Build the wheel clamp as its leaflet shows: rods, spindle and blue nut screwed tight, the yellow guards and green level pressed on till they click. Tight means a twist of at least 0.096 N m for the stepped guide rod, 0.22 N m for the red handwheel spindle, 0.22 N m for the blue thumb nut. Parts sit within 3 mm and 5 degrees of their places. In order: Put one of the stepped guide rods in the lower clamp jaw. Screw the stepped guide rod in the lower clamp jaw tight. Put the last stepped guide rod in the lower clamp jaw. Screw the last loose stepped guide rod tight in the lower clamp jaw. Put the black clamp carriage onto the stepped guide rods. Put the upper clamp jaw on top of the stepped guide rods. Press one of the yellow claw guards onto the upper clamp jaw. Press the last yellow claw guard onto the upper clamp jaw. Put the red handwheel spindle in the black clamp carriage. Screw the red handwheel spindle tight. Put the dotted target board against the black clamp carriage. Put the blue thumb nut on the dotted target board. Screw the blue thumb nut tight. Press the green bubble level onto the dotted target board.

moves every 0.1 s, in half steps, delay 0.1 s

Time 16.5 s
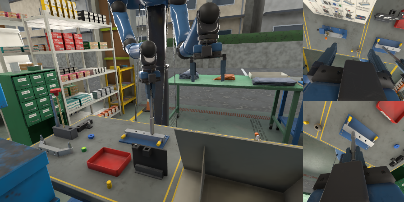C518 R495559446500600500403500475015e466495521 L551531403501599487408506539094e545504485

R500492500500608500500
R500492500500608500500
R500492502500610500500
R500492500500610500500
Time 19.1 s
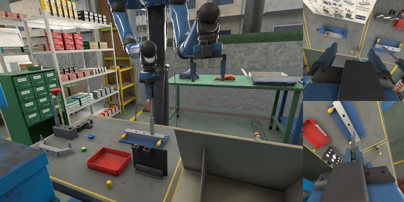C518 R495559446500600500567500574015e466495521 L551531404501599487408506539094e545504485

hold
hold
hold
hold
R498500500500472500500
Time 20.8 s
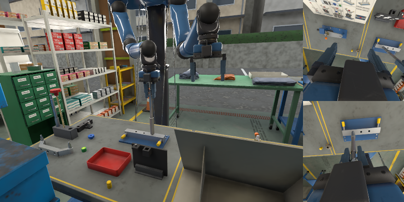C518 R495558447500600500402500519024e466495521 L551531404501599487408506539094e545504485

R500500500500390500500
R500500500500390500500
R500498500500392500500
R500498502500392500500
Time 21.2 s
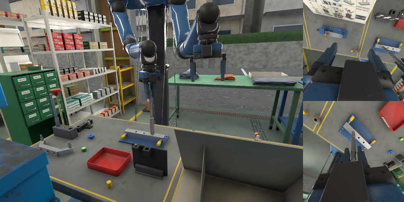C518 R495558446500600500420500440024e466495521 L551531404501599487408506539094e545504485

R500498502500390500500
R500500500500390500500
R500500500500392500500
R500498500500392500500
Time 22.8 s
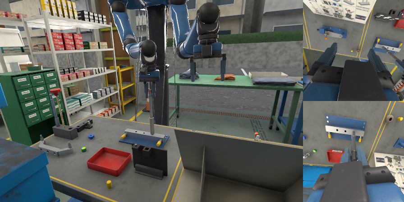C518 R495558446500600500600500493024e466495521 L551531404501599487408506539094e545504485

hold
R500500502500528500500
R500500500500574500500
R500500500500600500500
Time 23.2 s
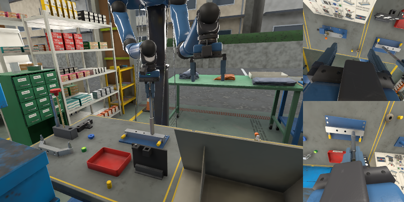C518 R495558446500600500599500485015e466495521 L551531404501599487408506539094e545504485

R498500502500608500500
R498500500500610500500
R498500500500608500500
R498500502500608500500
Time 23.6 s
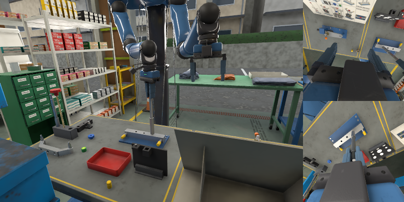C518 R495558446500600500559500419015e466495521 L551531404501599487408506539094e545504485

R498500502500610500500
R500500500500610500500
R498500502500610500500
R498500502500608500500
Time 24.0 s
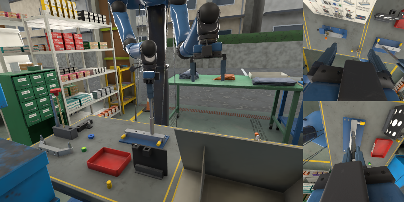C518 R495558446500600500490500400015e466495521 L551531404501599487408506539094e545504485

R498500502500608500500
R498500502500608500500
R498500502500610500500
R498500502500610500500
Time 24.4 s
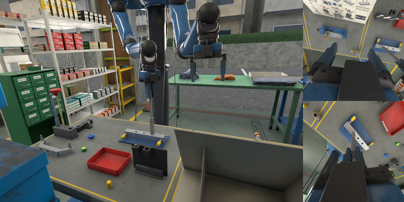C518 R495558446500600500415500448015e466495521 L551531404501599487408506539094e545504485

R498500502500610500500
R500500502500608500500
R500500502500608500500
R498500502500610500500
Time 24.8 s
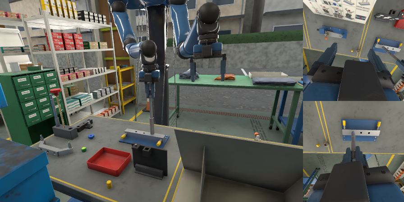C518 R495558446500600500402500518015e466495521 L551531404501599487408506539094e545504485

R498500502500610500500
R500500502500608500500
R500500502500608500500
R500500502500610500500
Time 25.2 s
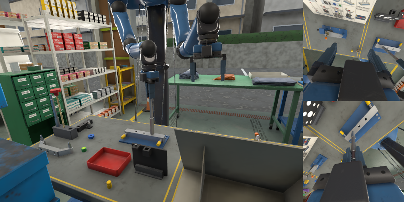C518 R495558446500600500456500590015e466495521 L551531404501599487408506539094e545504485

R500500502500610500500
R500500502500608500500
R500500502500608500500
R500500502500580500500
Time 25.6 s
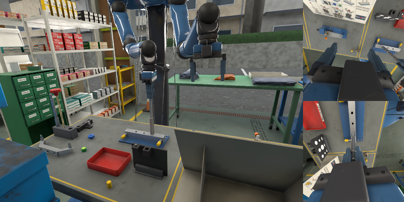C518 R495558446500600500536500593015e466495521 L551531404501599487408506539094e545504485

R500500500500536500500
hold
hold
hold
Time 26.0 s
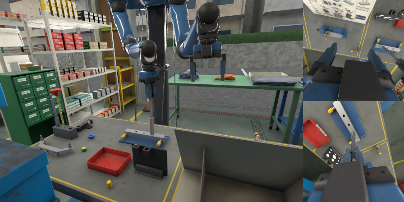C518 R495558446500600500567500574015e466495521 L551531404501599487408506539094e545504485

hold
hold
hold
R500500500500500500515
R500502500500500500509
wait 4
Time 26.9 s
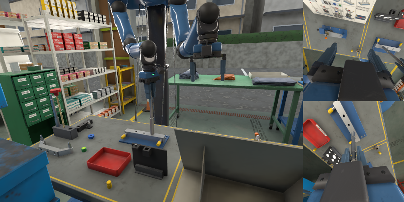C518 R495559446500600500567500574022e466495521 L551531404501599487408506539094e545504485

R500498502500490500500
R500498502500450500500
R500498500500410500500
R500498500500394500500
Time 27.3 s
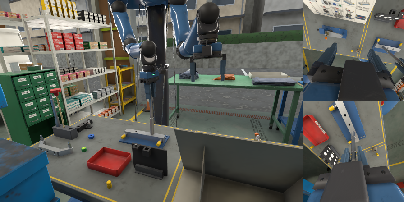C518 R495559446500600500561500580024e466495521 L551531404501599487408506539094e545504485

R500500500500392500500
R500500500500392500500
R500498500500390500500
R500498500500390500500
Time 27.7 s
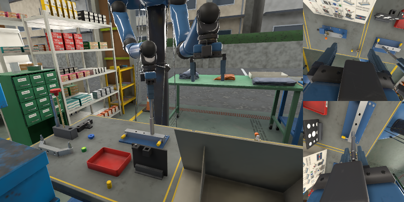C518 R495559446500600500486500599024e466495521 L551531404501599487408506539094e545504485

R500500502500392500500
R500500502500392500500
R500500500500390500500
R500500500500390500500
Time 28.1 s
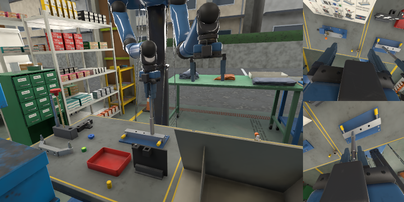C518 R495559446500600500412500548024e466495521 L551531404501599487408506539094e545504485

R500498500500392500500
R500498500500392500500
R500500502500392500500
R500500502500390500500
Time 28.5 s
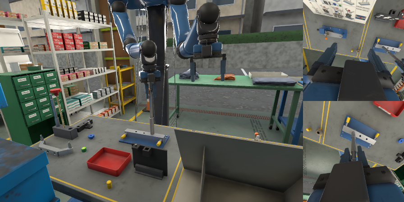C518 R495559446500600500403500478024e466495521 L551531404501599487408506539094e545504485

R500500500500390500500
R498498500500392500500
R498498500500392500500
R500500500500392500500
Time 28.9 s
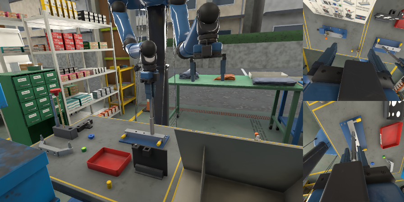C518 R495559446500600500460500408024e466495521 L551531404501599487408506539094e545504485

R500500500500390500500
R500500502500390500500
R500498502500392500500
R500500500500392500500
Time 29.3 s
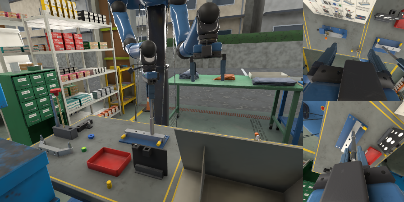C518 R495559446500600500540500408024e466495521 L551531404501599487408506539094e545504485

R500500500498392500500
R500498500498390500500
R500498500500400500500
R500500500500442500500
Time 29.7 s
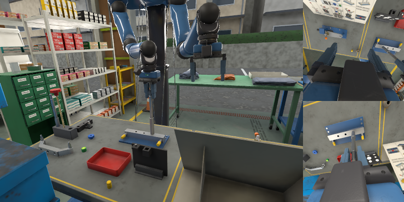C518 R495559446500600500591500458024e466495521 L551531404501599487408506539094e545504485

R500500502500482500500
hold
R500500500500500500476
hold
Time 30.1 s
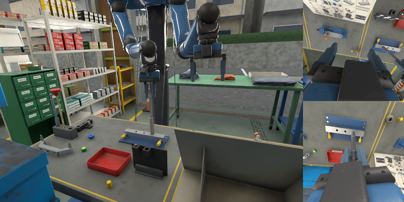C518 R495559446500600500600500493024e466495521 L551531404501599487408506539094e545504485

hold
hold
hold
hold
R500498502500510500500
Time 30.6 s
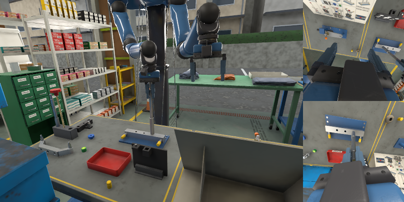C518 R495559446500600500600500493016e466495521 L551531404501599487408506539094e545504485

R500498502500550500500
R500498500500590500500
R500498500500606500500
R500498502500608500500
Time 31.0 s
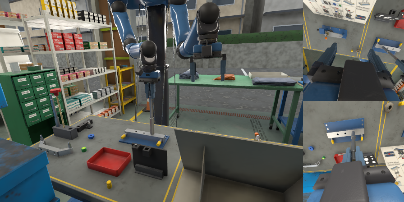C518 R495559446500600500591500458015e466495521 L551531404501599487408506539094e545504485

R500498502500610500500
R500498500500610500500
R500498500500608500500
R500498502500608500500
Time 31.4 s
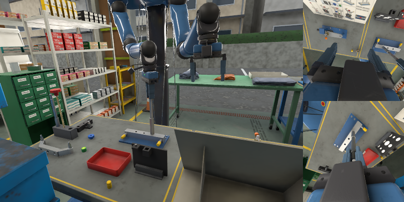C518 R495559446500600500531500405015e466495521 L551531404501599487408506539094e545504485

R500498502500610500500
R500498500500610500500
R500498500500608500500
R500498502500608500500
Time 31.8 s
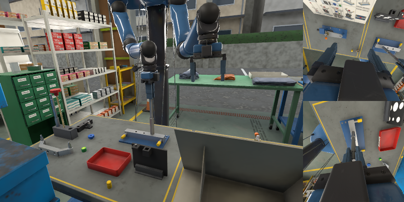C518 R495559446500600500451500413015e466495521 L551531404501599487408506539094e545504485

R500498502500610500500
R500498500500610500500
R500498500500608500500
R500498502500608500500
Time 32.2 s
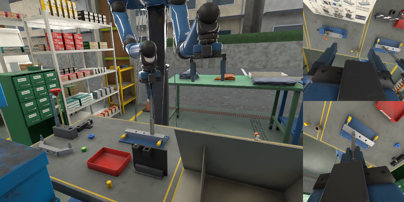C518 R495559446500600500405500467015e466495521 L551531404501599487408506539094e545504485

R500498502500610500500
R500498500500610500500
R500498500500608500500
R500498502500608500500
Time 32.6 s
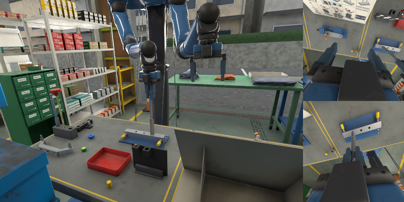C518 R495559446500600500417500556015e466495521 L551531404501599487408506539094e545504485

R500498502500610500500
R500498500500610500500
R500498500500608500500
R500498502500608500500
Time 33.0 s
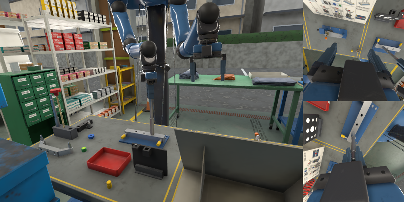C518 R495559446500600500485500599015e466495521 L551531404501599487408506539094e545504485

R500498502500610500500
R500498500500600500500
R500498500500558500500
R500498502500520500500
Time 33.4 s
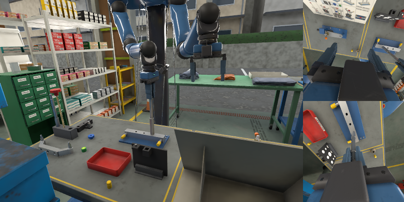C518 R495559446500600500560500580015e466495521 L551531404501599487408506539094e545504485

hold
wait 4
R500496502
hold
hold
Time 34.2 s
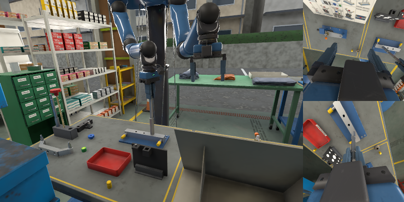C518 R495559446500600500567500574015e466495521 L551531404501599487408506539094e545504485

R500496502500498500515
R500496502500498500509
R500496502500500500500
hold
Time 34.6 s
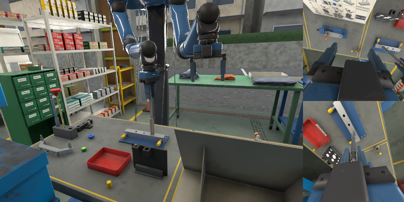C518 R495559446500600500567500575030e466495521 L551531404501599487408506539094e545504485

hold
hold
R498502500500490500500
R498500500500450500500
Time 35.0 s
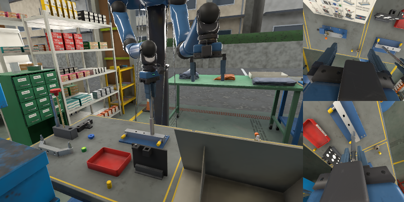C518 R495559447500600500566500575024e466495521 L551531404501599487408506539094e545504485

R500498502500410500500
R500498502500394500500
R500500502500392500500
R500500500500392500500
